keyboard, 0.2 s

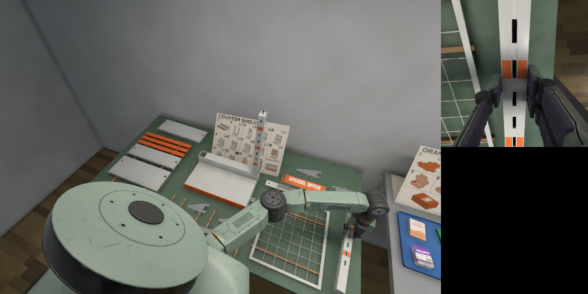R 538 972 433, 0 100 0, 87 0 -49, 30. Base. Camera 1796, -2 70 71, 100 2 0

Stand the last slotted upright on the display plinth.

> d1 x13
